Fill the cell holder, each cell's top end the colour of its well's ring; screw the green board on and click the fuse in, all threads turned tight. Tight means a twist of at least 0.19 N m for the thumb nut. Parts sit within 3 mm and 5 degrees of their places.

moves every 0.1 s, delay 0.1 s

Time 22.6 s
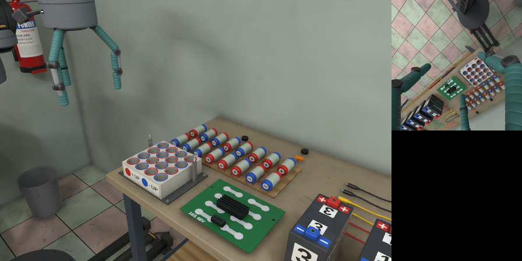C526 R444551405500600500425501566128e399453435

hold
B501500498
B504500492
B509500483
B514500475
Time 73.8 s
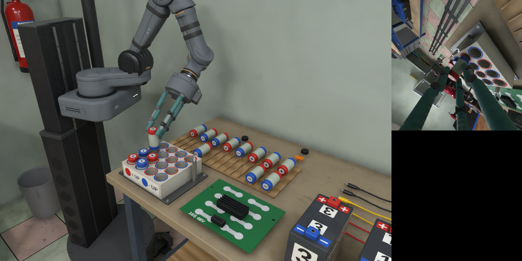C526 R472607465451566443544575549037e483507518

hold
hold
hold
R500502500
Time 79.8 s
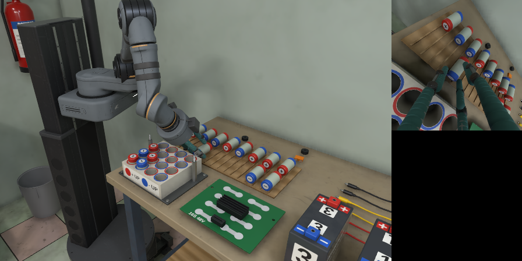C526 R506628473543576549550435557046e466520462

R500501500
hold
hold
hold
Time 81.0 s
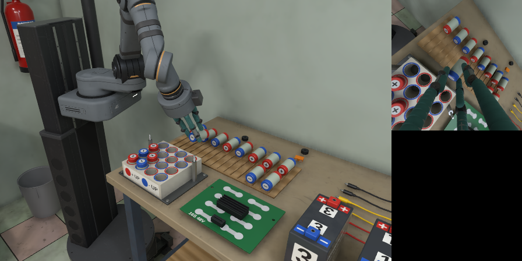C526 R502604465524591533563460566037e462502485

R484487468480502524500
R483497467479502524500
R483503467478502523500
R483504467477502523500
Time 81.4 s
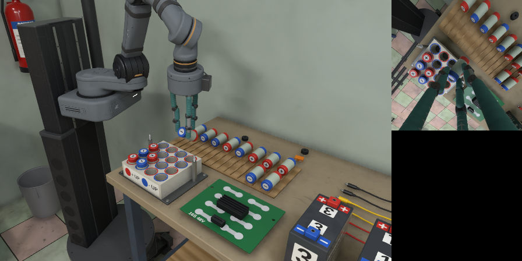C526 R495599452491599504572504569037e468503491

R483504467476502523500
R483504466476502522500
R482505467476501521500
R483506468478500520500
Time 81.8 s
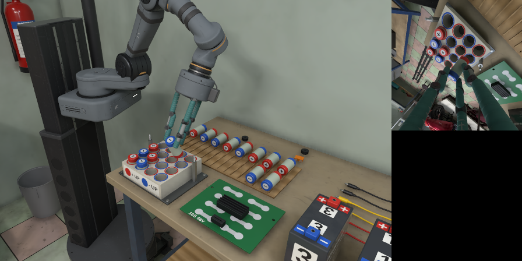C526 R487601438459587472565550557037e481510493

R487510475482500516500
R491513482487500511500
R494512490492500506500
R497508496
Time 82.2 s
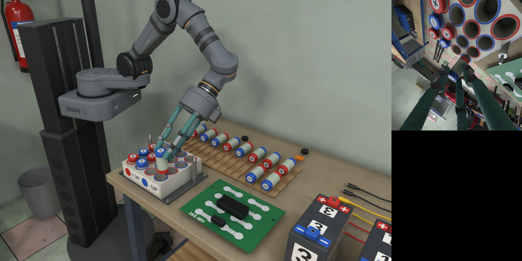C526 R482606428442567454552574542037e490518490

R499504500
hold
R500500500
R500500500500500501500
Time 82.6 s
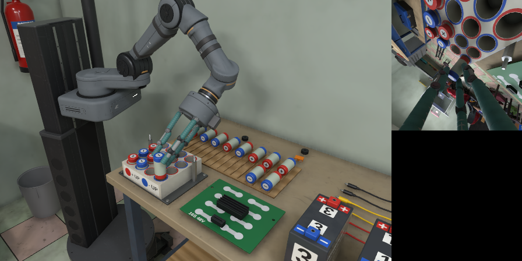C526 R482608428442566453552575541037e490519490

hold
hold
R500501500
R501503500
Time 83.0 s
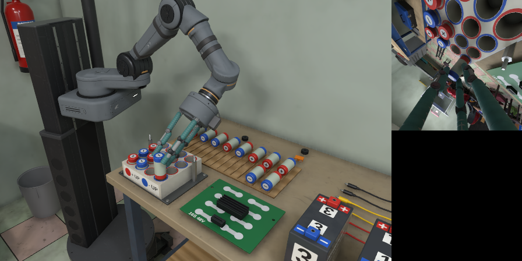C526 R482608428441566453552575541037e491519490

R501504500
R500504501
R500506501
R500509500501500498500
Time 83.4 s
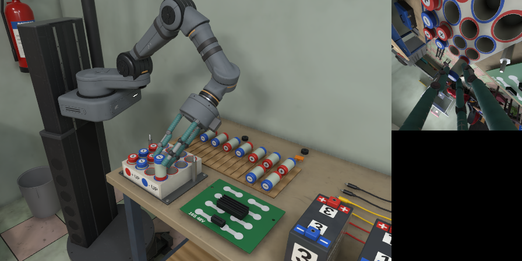C526 R482610428441566453552575541037e492521489

R500509500505500494500
R500508501509500489500
R500507501513500484500
R500506501516500480500
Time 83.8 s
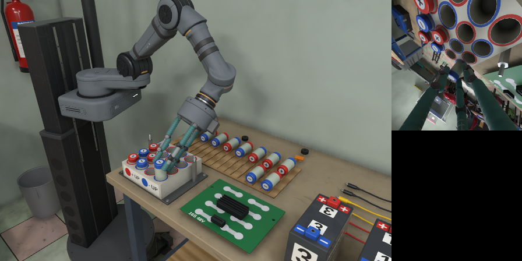C526 R482614428449576459559565548038e485516486

R501507501519500477500
R500507500519500476500
R500506500518500477500
R500505500516501480500e471496478
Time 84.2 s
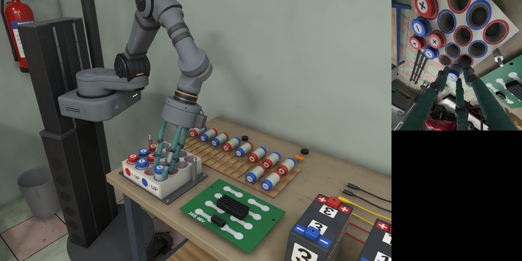C526 R482616428478596482575528560038e469509478

R500505500512501485500
R500505500508500490500
R500503500504500495500
hold
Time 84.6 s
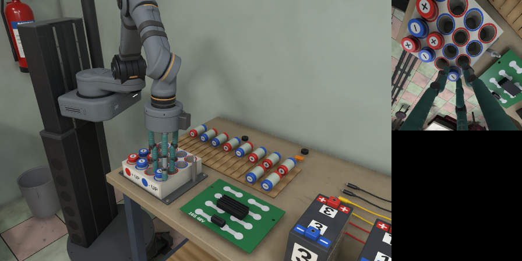C526 R481618427498600497578503563038e463509472

R501501501
hold
hold
hold
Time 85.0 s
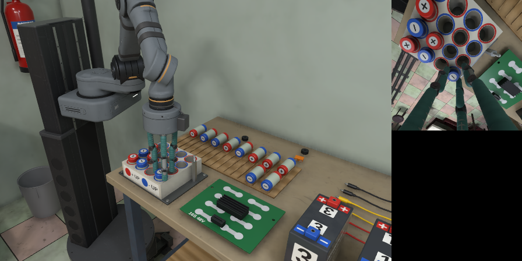C526 R481618427498600497578503563038e463509472

hold
R500500501501498499510
R501500501501497499509
R500500500
R500499499
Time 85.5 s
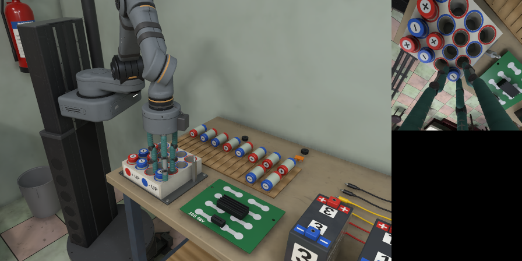C526 R482618428499600498576502565047e463509472

R500493501
R501487505501499499500
R504484518504499497500
R508486532506499495500
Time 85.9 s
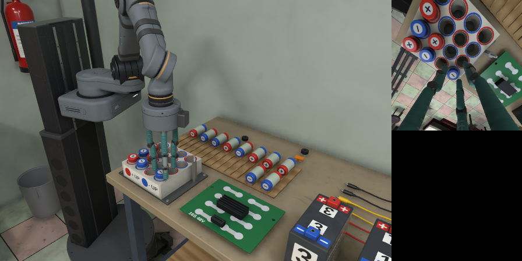C526 R482614429500600499576500565047e461506475

R512491546509497492500
R514496556511497490500
R514498560512497489500
R515499562512497489500
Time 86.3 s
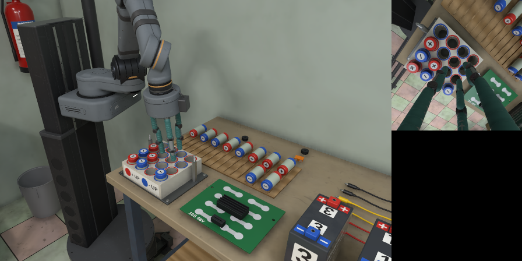C526 R487611450513598513572482567047e458502484

R516499562512497489500
R515499562513497489500
R514499562513496488500
R514500561512497488500
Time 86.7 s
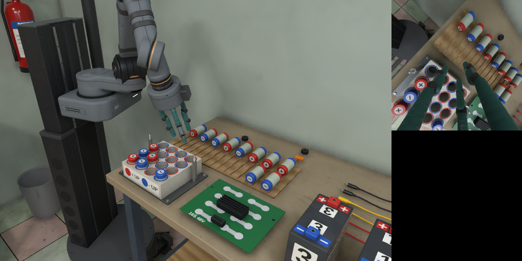C526 R494611477527591530564459565047e456499491

R515506560512497489500e510506508
R515513558511497489500e515513503
R512519547509498491500e513518495
R507521531506499494500e510520491
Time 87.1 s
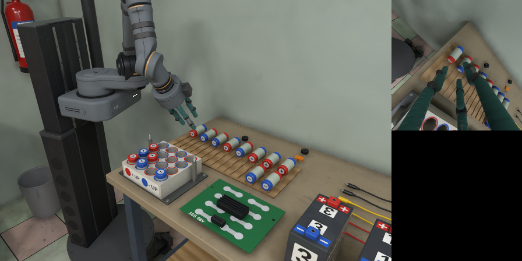C526 R500614503540579545553439559047e461504493

R503516516503499497500e507515493
R501509506e503507499
hold
R500501500
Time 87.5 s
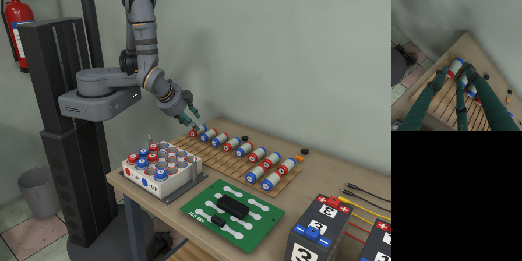C526 R501620509543576549550435557047e463509491

hold
hold
R500501500
R500503500
R501508501e502508500
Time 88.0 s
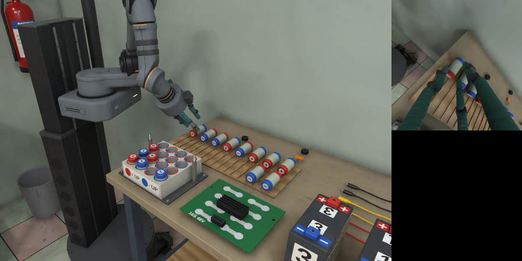C526 R501621509543576549550435557047e463509491

R502513503e503512501
R502515504e503514501
R502514502
R502509501
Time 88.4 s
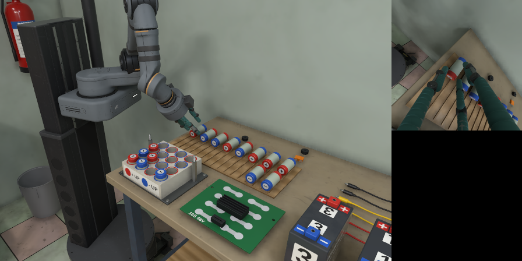C526 R502626510543576549550435557047e464515490

R501505500
hold
hold
hold
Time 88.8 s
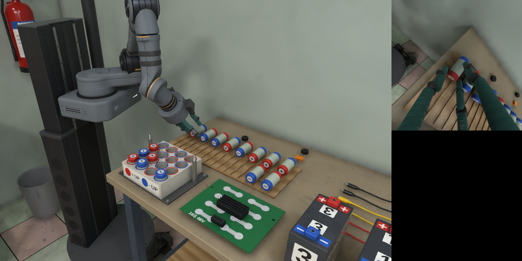C526 R502628510543576549550435557047e465516490

R500501501500500500481
hold
hold
hold
hold
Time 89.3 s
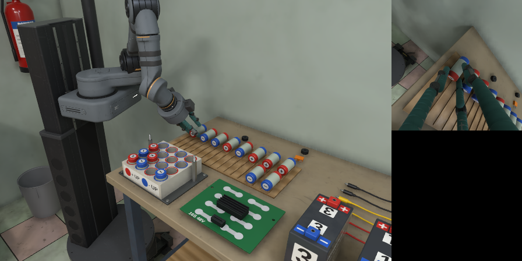C526 R502629510543576549550435557039e465516490

hold
R501497500
R500492499
R499480496500501502500
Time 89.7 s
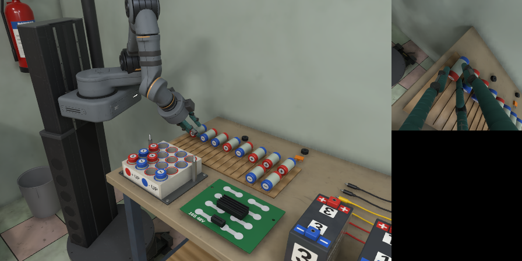C526 R503628510543576549550435557038e465515491

R497467490500501506500
R494454480500502513500
R491448470499504519500
R487451461497506524500
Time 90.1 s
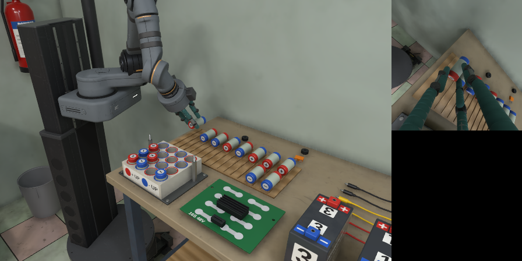C526 R501612504533582546560444557037e461502503

R485458455496507528500
R484472453494508529500
R484487452492509529500
R484497452490509528500
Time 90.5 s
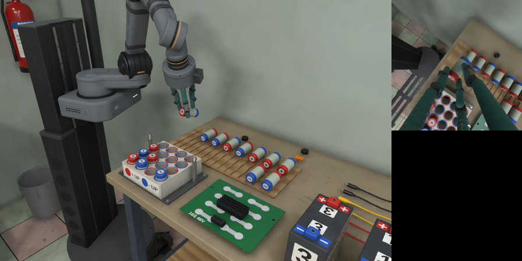C526 R494596485501593537583479552037e465502500

R484502452489509527500
R483504452487509526500
R482505452485508526500
R482505453483507526500
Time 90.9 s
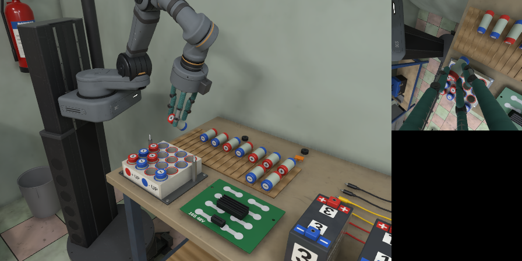C526 R487596464467592523589522539037e477510488

R482505453482507525500
R481505453481506523500
R481506454481505521500
R484510462483503517500
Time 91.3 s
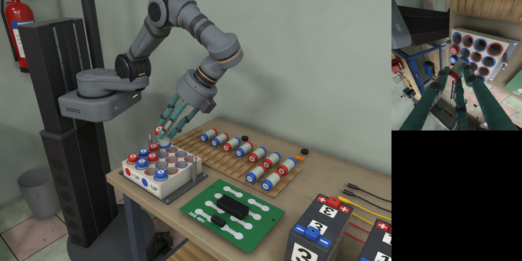C526 R479598444437578505577561519037e487522478

R488515471486502513500
R493518483491501508500
R497518493
R499512497
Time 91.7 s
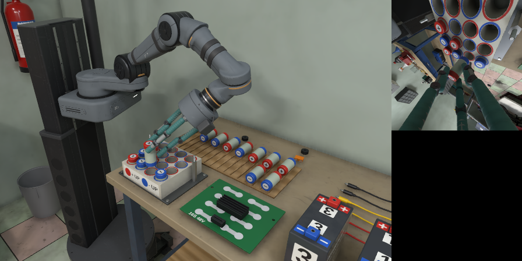C526 R475605433425566495566575504037e492531473

R500506500500500500500
R500503501
hold
hold
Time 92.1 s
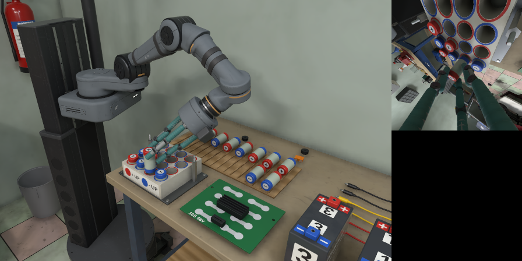C526 R474608433425566495566575504037e492532473

hold
R501501500
R501503500500500499500
R501504500
R500505500
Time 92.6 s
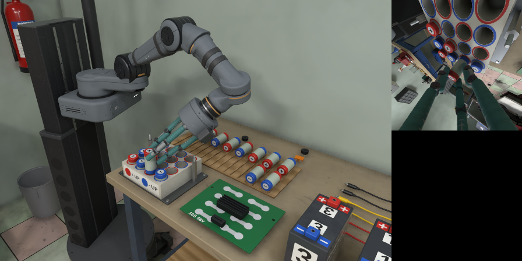C526 R475609433426567495566575504037e492532473

R500507500
R500509500501500498500e499503503
R500508501501500492500
R501507501500500486500
